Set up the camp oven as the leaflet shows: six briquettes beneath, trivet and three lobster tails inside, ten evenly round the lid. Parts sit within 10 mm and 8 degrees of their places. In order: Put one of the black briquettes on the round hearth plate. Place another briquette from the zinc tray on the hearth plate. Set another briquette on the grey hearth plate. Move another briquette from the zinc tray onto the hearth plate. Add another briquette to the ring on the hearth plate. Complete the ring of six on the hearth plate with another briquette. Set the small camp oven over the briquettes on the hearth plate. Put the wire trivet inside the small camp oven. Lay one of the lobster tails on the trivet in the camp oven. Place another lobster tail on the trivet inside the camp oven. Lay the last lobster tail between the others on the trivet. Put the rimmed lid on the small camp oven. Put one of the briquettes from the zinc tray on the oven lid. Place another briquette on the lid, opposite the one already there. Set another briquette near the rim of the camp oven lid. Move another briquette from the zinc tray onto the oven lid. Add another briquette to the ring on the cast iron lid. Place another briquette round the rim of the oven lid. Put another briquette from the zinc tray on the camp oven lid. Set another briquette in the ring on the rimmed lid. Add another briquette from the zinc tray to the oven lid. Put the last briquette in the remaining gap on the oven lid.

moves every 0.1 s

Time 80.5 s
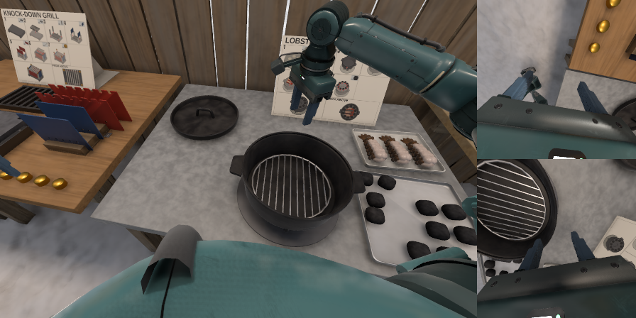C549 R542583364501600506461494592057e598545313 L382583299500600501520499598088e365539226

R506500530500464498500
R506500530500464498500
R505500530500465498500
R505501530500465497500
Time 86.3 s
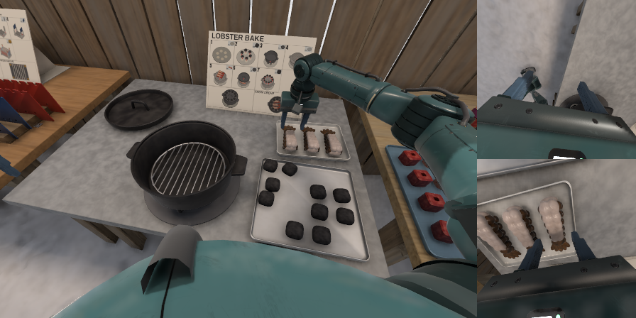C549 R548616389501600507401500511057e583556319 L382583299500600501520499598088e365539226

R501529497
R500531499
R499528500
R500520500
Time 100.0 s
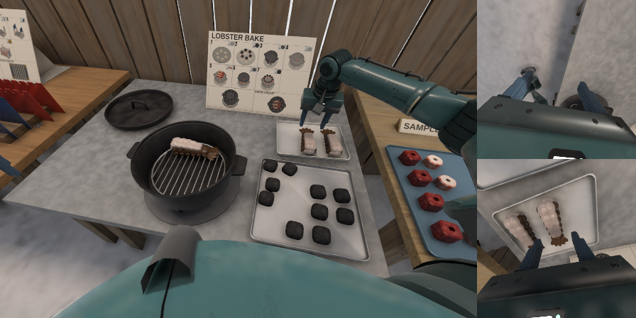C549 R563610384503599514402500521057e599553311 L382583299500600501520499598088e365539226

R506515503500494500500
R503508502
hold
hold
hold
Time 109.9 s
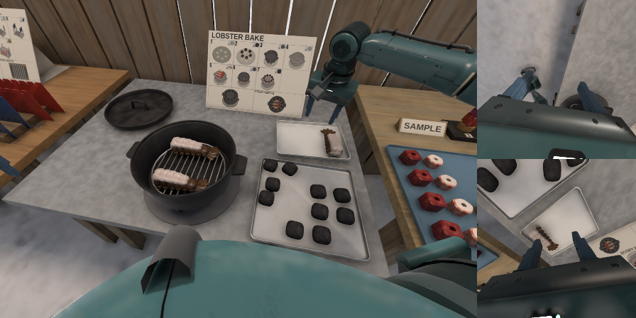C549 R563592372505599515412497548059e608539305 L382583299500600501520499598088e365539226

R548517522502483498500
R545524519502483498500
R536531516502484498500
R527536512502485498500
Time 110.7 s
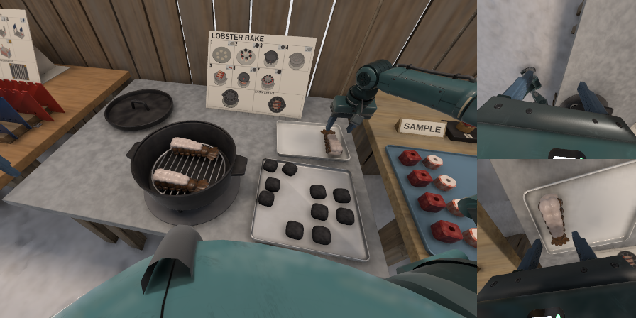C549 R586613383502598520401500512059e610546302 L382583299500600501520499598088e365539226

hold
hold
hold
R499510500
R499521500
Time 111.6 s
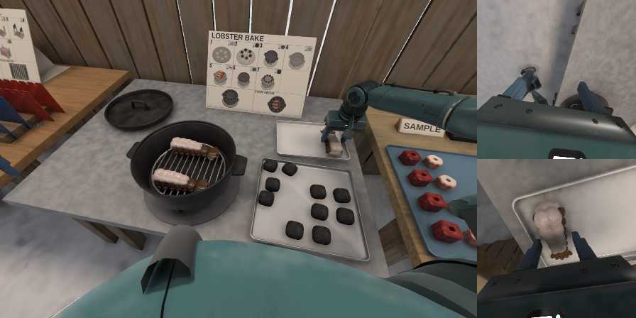C549 R586626383502598520401500512059e608549304 L382583299500600501520500598088e365539226

R500511500
hold
hold
R500500500500500500496
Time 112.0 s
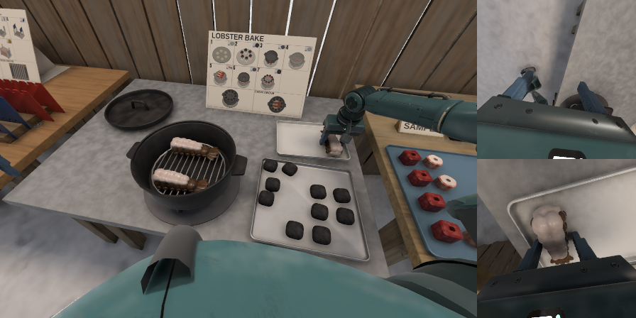C549 R586629383502598520401500512059e607550304 L382583299500600501520499598088e365539226

hold
R500500500500500500496
R500499500500500500496
R500500500500500500496
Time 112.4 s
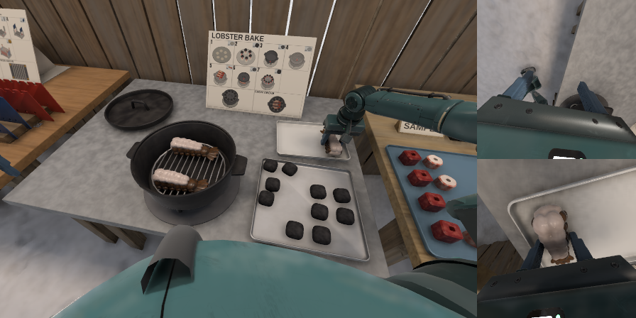C549 R586629383502598520401500512050e607550304 L382583299500600501520499598088e365539226

R500500500500500500496
hold
R500500500500500500496
hold
R500500500500500500506
hold
R500500500500500500506
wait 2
R500491500
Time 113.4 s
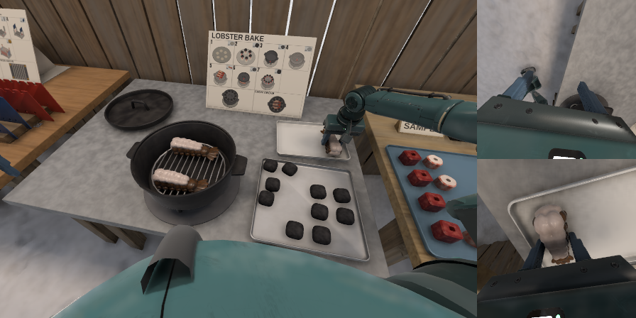C549 R586629383502598520401500512048e607550304 L382583299500600501520499598088e365539226

R500481500500501500500
R498468500500504500500
R495460498500507500500
R489454496500511500500
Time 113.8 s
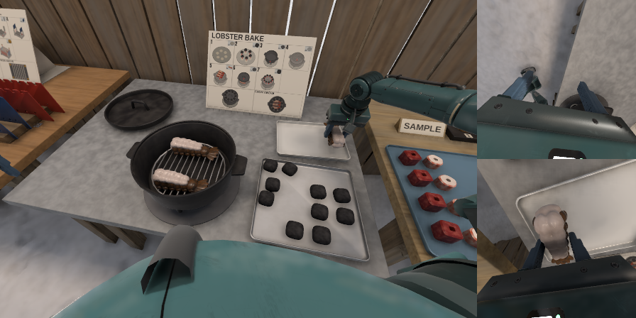C549 R585617382503598520401500517048e610546303 L382583299500600501520499598088e365539226

R482452494500515500500
R474454492500517499500
R468460490500516500500
R462467488500516500500e490488511
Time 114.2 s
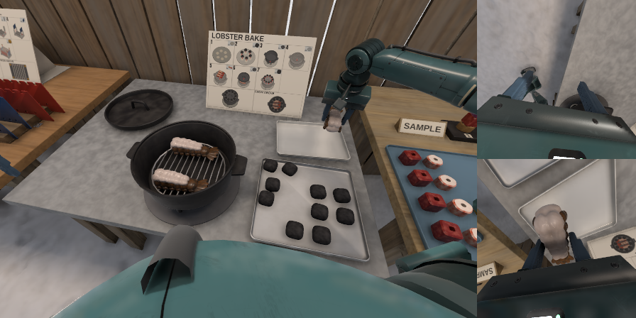C549 R577600379508598520407500536048e609541304 L382583299500600501520499598088e365539226

R458472486500517500500e486488514
R454478485500517500500
R452483485499517500500
R452487485499516500500
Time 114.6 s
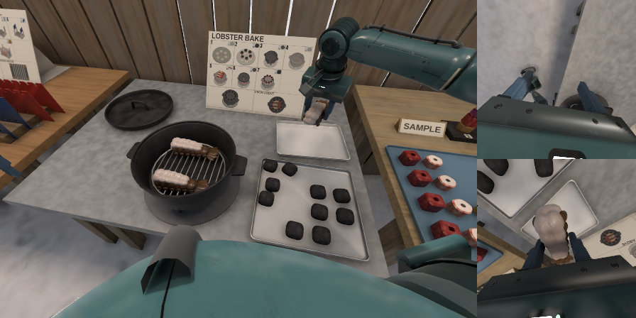C549 R556589373513598517420500560048e602538310 L382583299500600501520499598088e365539226

R450489484500517500500
R450493483500517500500
R450496483500517500500e467496518
R450498484500517500500e465497517
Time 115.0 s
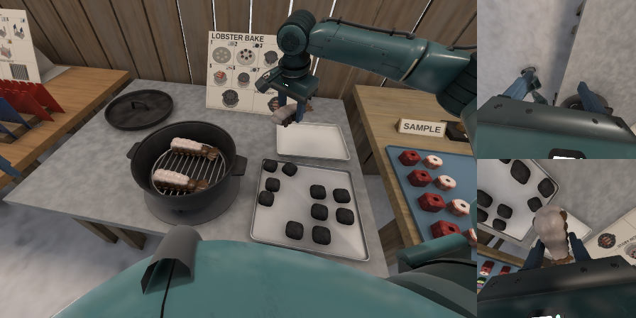C549 R534586366517598513437500578048e589537319 L382583299500600501520499598088e365539226

R450498484500517500500e461498516
R449500483500516501500e458500515
R449499483501516501500
R449499483501517500500
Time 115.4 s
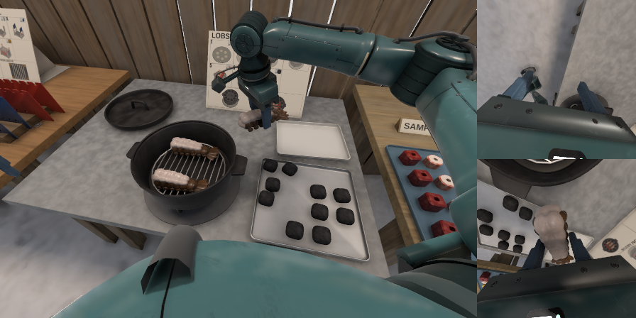C549 R513585359519598509458500591048e572536325 L382583299500600500520500598088e365539226

R449500483500517500500e453494507
R450500484500517500500e452489504
R450499484500516501500e453493501
R449501483500516501500e451499498
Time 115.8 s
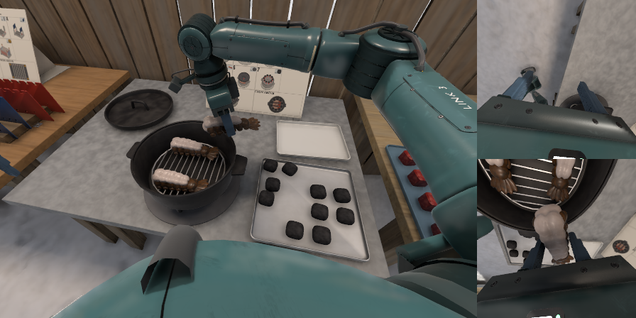C549 R491585352521598504482500598048e551534327 L382583299500600501520499598088e365539226

R449504483500517501500
R450508484501517500500
R452512484501516500500
R460521487501515500500
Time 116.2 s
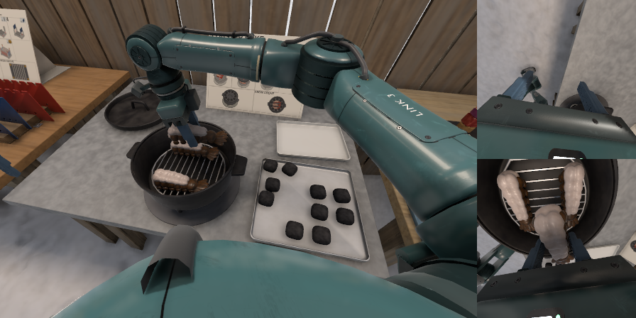C549 R470588345521598499506500600048e530536323 L382583299500600501520500598088e365539226

R472528491500513501500
R486528495500508501500
R496522498
R500512500
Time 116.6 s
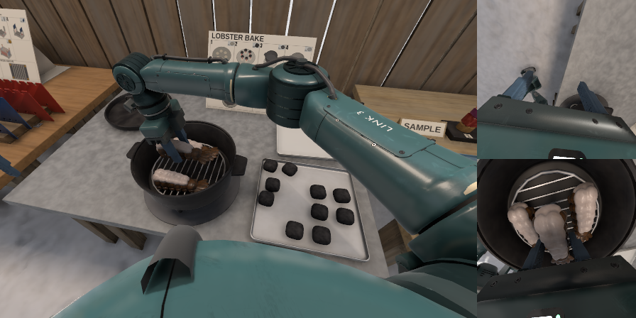C549 R462599342520598496519500598048e522543320 L382583299500600501520499598088e365539226

hold
hold
hold
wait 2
R499509500
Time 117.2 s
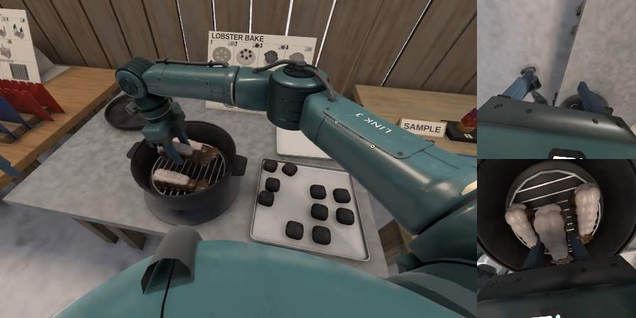C549 R462600342520598496519500598048e522543320 L382583299500600501520499598088e365539226

R499519500
R499524500e497508498
R500521500
R500515500
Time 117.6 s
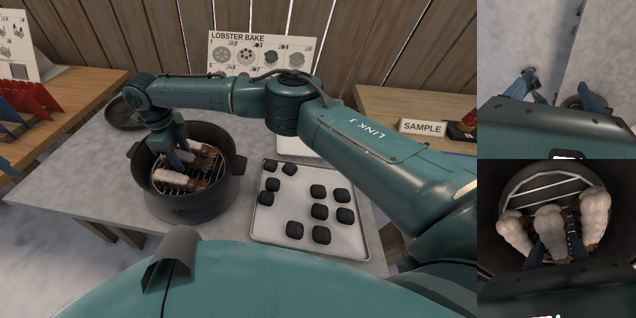C549 R462609342520598496519500598048e521546319 L382583299500600501520500598088e365539226

R499511499
R499507500
R500503500500500500510
R500501500500500500507
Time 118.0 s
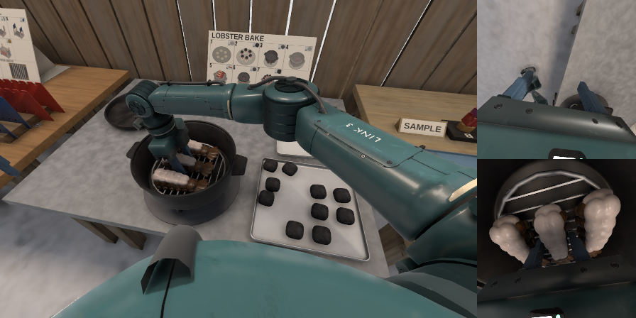C549 R462612342520598496519500598051e521548319 L382583299500600501520499598088e365539226

hold
hold
hold
hold
R501490500 L497499510503498501495
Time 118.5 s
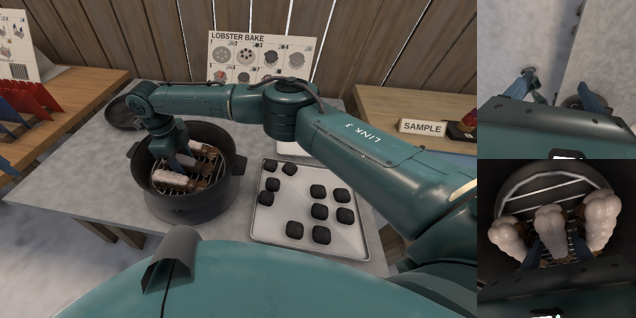C549 R462612342520598496519500598055e521549319 L382583299500600501520499598088e365539226

R501479500 L494499522506495502484
R503467501 L491499534510492504500
R507460501500500501500 L487499544514490505482
R517456501500500502500 L485499551518489505500
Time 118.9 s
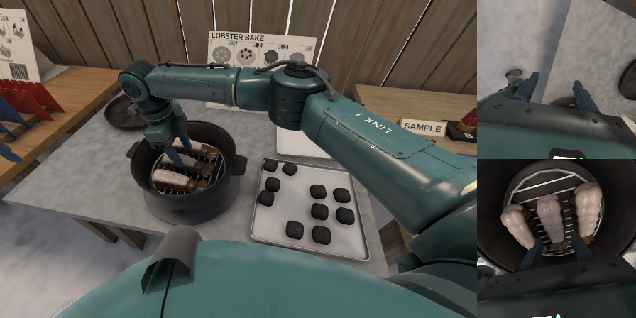C549 R463599342520598496519500598055e524542321 L378582312494599514510487599063e366540232

R527458501500500502500 L485499555520488505485
R537465502500500502500e543482513 L484498556521488505500
R544474502500500502500e549486511 L484497556522488504485
R549481502500500503500e553487508 L484497556523488504500
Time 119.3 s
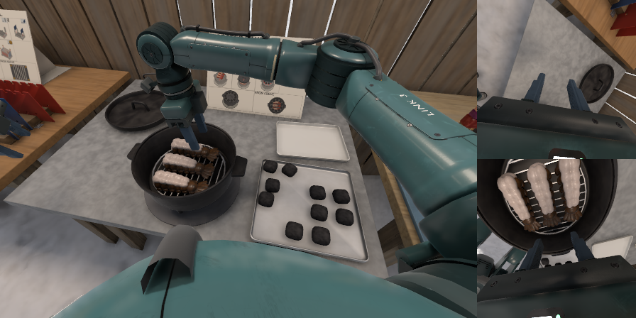C549 R478586343516599497519500598055e542537326 L371583335483590540495459591040e368543240

R551488502500500502500e555485503 L484497556523489503486
R552492502500501502500e555489499 L484496556523490502500
R552495502500501502500e555495495 L484496555523490501500
R552498502500500502500e554499491 L486498550521491500500
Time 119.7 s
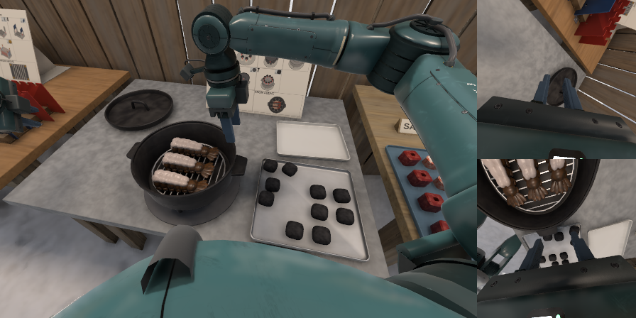C549 R499581344512599498519499598055e565531326 L364581359472573563484432571026e371546250

R553499502500500502500 L487500545518493499500
R553500502500500502500 L490502534514495499500
R552501502500500502500 L494504522510496499500
R553500502500500502500 L497504511506498500500
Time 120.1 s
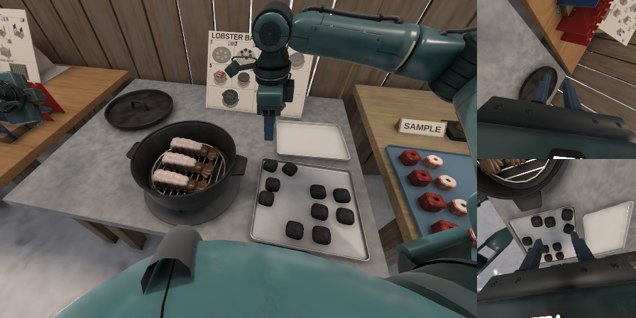C549 R522580344508600499519499598055e588533319 L360582374468559574477419554026e376551258

R552500502500500503500
R552500502500500503500
R552500502500500502500e539501469
R552500502500500502500e535500468
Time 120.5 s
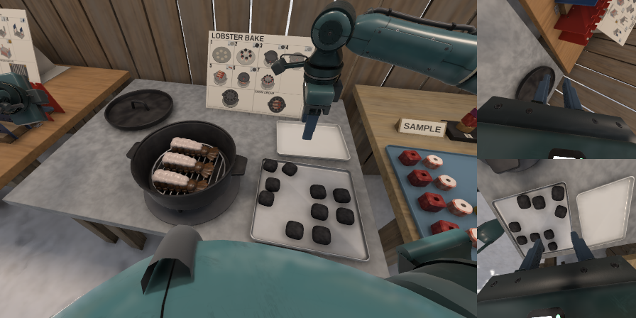C549 R545580345504600500519500598055e606534307 L360582375467557575477418553026e376551258

R551500502500500502500
R548502502500500502500
R543503502500500502500
R532505502
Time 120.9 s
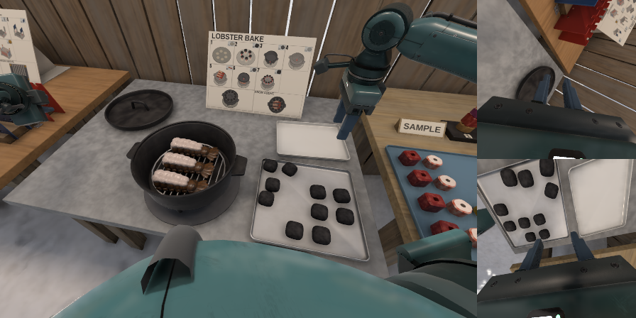C549 R565581346501600500519500598055e617536294 L360582374467557575477418553026e376551258

R521506501
R510505501500500500500
hold
hold
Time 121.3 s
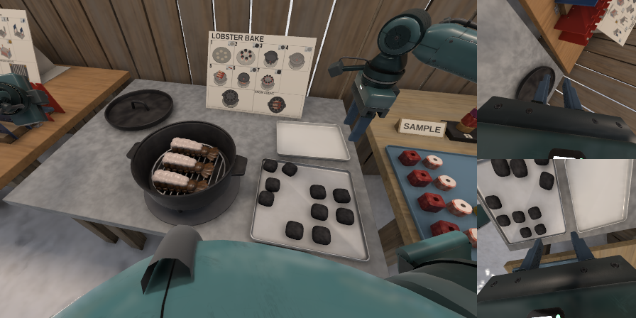C549 R571583346500600500519500598055e620536290 L360582374467557575477418553026e376551258

R500500500
hold
B500502498
B500506494
L499500500 B501510489
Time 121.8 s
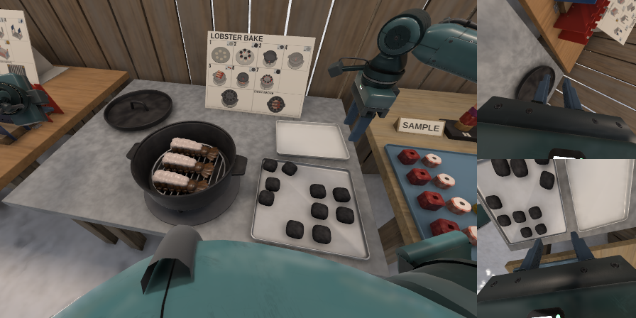C549 R571583346500600500519500598055e620536291 L360582374467557575478418553026e376551258

B502514484
B502518479
L500500500 B502521475
B502525472
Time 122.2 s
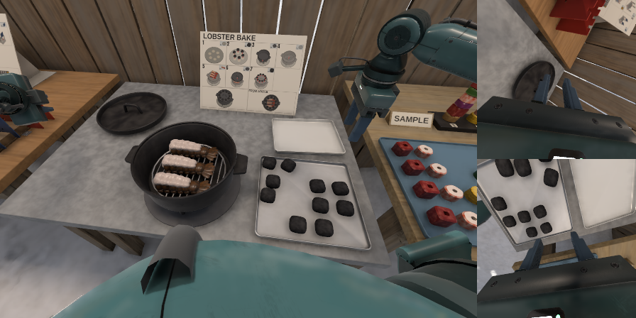C549 R571583346500600500519500598055e620536292 L360582375467557575477418553026e377551257

B503528469
B503531465
B504533463
B504535460
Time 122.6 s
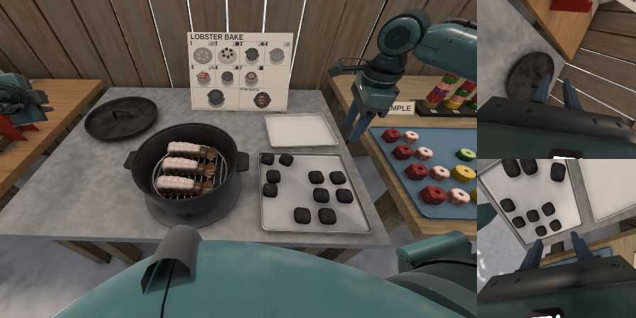C549 R571583346500600500519500598055e620536292 L360582375467557575478418553026e377551257

B505537458
B505538457
B504539456
B504539455
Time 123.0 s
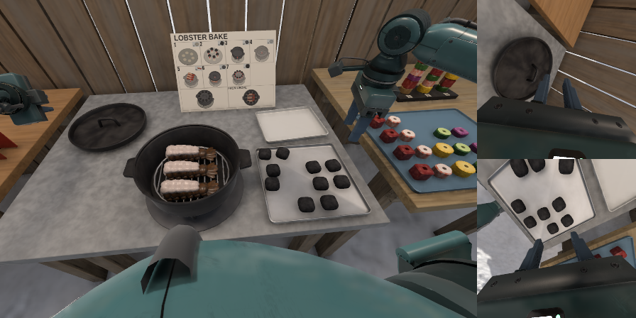C549 R571583346500600500519500598055e621536293 L360582374467557575477418553026e377551257

B505539456
B505538456
B504537457
B504536459
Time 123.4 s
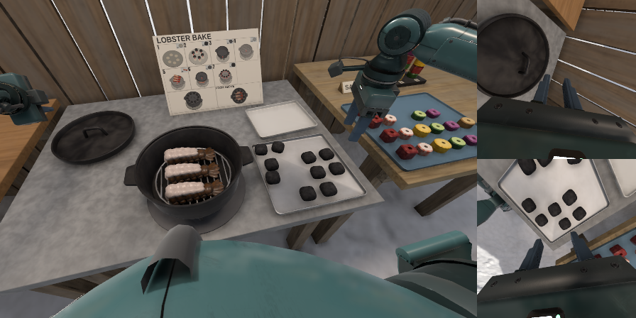C549 R571583346500600500519500598055e621536293 L360582375467557575477418553026e377551257

B504535461
B504532464
B503529466
B503526470
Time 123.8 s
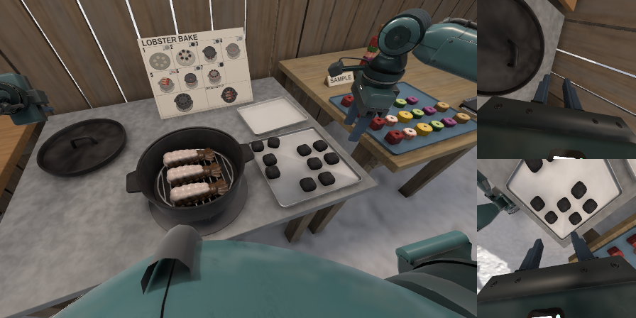C549 R571583346500600500519500598055e620536292 L360582375467557575477418553026e377551257

B502523474
B502520478
B502516482
B501512486
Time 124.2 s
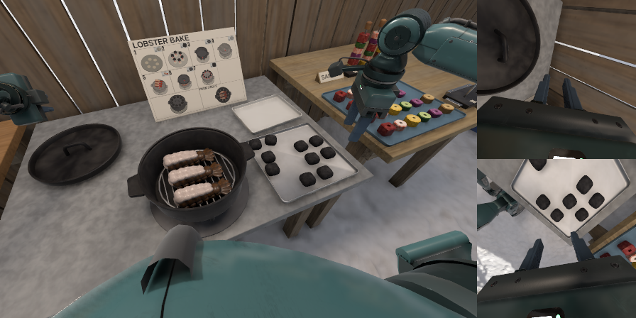C549 R571583346500600500519500598055e620536291 L360582375467557575477418553026e376551258

B500508491
B500504495
hold
hold
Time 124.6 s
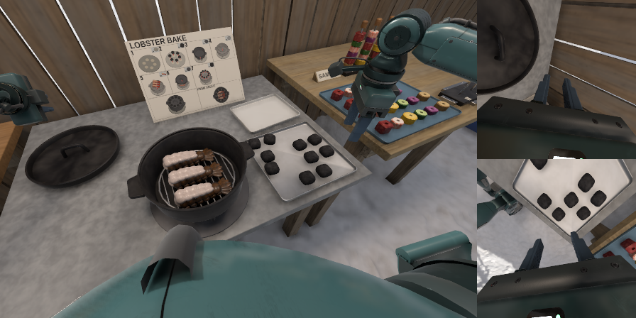C549 R571583346500600500519500598055e620536290 L360582374467557575477418553026e376551258

hold
hold
hold
L500509495
L501520489
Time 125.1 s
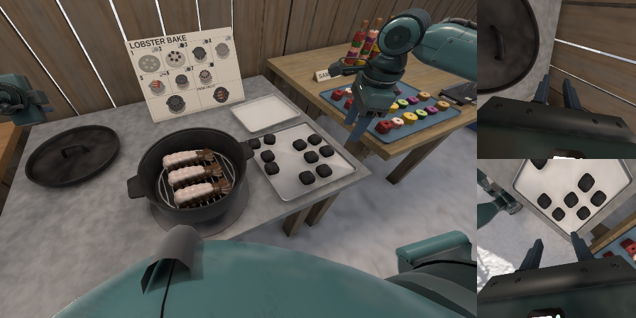C549 R571583346500600500519500598055e620536290 L360583374467557575477418553026e376552258

L501533483
L502541480
L502545477500499500500
L502543479500499499500
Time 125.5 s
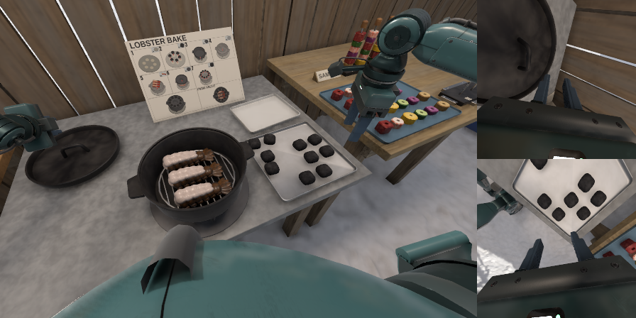C549 R571583346500600500519500598055e620536290 L361599366466557575477418552026e374558250

L501534483
L501523489
L501512494
hold
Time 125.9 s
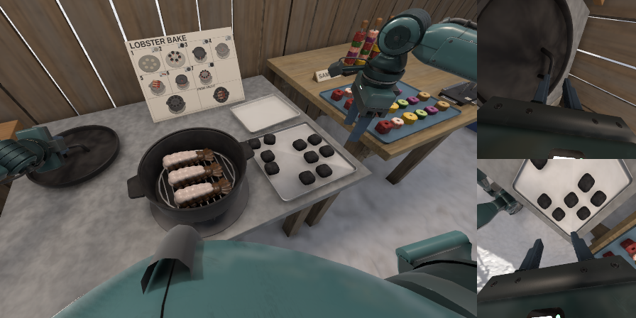C549 R571583346500600500519500598055e620536290 L361610360467557575477418552026e373562247

hold
hold
L498506504
L496513508
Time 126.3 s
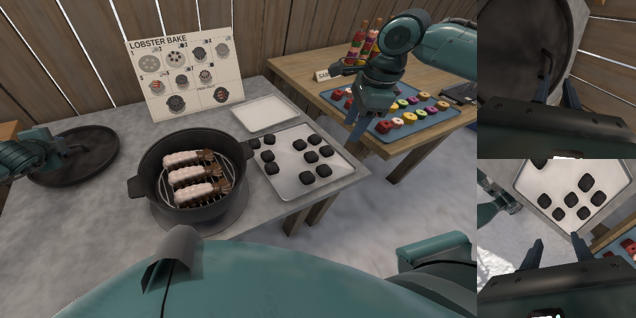C549 R571583346500600500519500598055e620536290 L360612361467557575477418552026e374562247

L493520512
L491523516
L492520517
L493514516
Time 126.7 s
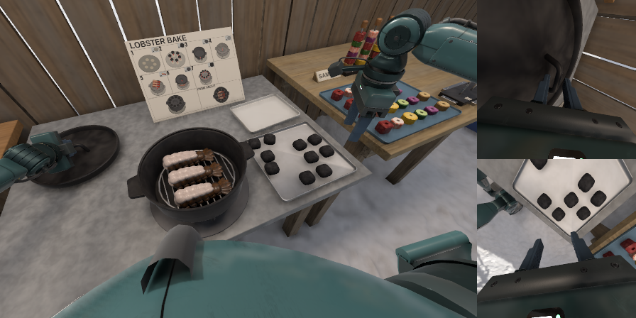C549 R571583346500600500519500598055e620536290 L357620368467557575477418552026e379566254

L494510514
L495508511
L497504506
L499501502
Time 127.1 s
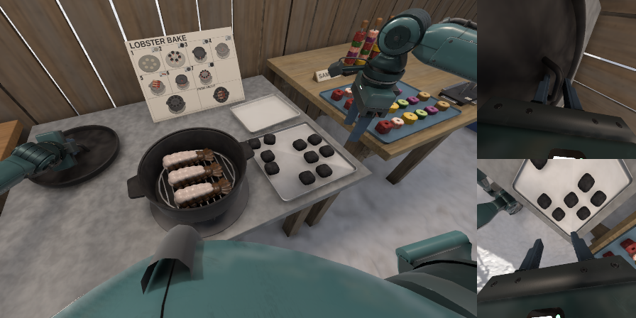C549 R571583346500600500519500598055e620536290 L355623372467557575477418552026e382568260

hold
L500500500500500500474
hold
hold
